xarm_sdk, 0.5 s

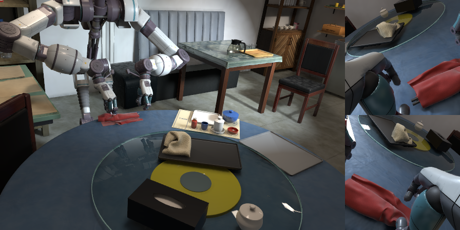R 591 -99 57, -1 10 -99, 100 7 0, 24, tips 24 27 133, 25 89 135, 9 54 93. L 584 97 50, 1 -15 -99, -100 -3 -1, 29, tips 24 -24 134, 24 -93 136, 9 -54 92. Base. Camera 2048 -608 794, -76 48 -43, 49 86 9
right.set_servo_cartesian([591.1, -98.6, 56.9, -179.8, -5.8, 93.8])
right.set_gripper_position(173)
right.move_thumb(23.8, 27.3, 133.4)
right.move_index(25.0, 89.4, 135.1)
right.move_middle(8.7, 54.5, 92.6)
left.set_servo_cartesian([584.3, 97.0, 50.5, -179.6, -8.9, -88.6])
left.set_gripper_position(208)
left.move_thumb(24.1, -23.7, 134.4)
left.move_index(24.3, -92.7, 135.8)
left.move_middle(8.8, -53.8, 92.4)
base.move(0.0, 0.0, 0.0)

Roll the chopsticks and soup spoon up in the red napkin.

right.set_servo_cartesian([624.1, -84.9, 73.7, -179.9, -9.7, 93.8])
right.set_gripper_position(292)
right.move_thumb(19.6, 14.7, 149.7)
right.move_index(21.2, 100.5, 150.6)
right.move_middle(8.7, 54.8, 93.0)
left.set_servo_cartesian([618.1, 75.6, 74.7, -179.4, -7.5, -93.7])
left.set_gripper_position(320)
left.move_thumb(21.9, -11.8, 152.5)
left.move_index(21.5, -100.8, 153.6)
left.move_middle(8.8, -53.9, 92.5)
base.move(0.1, 0.2, 0.0)
